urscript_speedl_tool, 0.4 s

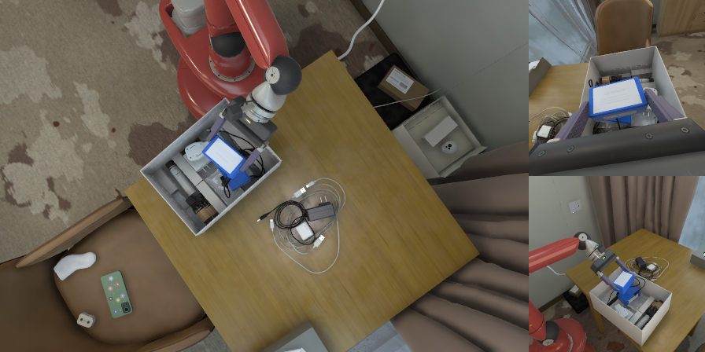R -77 884 123, -54 59 -61, -75 0 66, 94. Camera 1050, 1 100 7, 100 -1 0

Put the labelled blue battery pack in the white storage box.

speedl(in_tool([0.008, -0.004, 0.203, 0.07, -0.13, -0.05]), a=5)
rq_move(59)
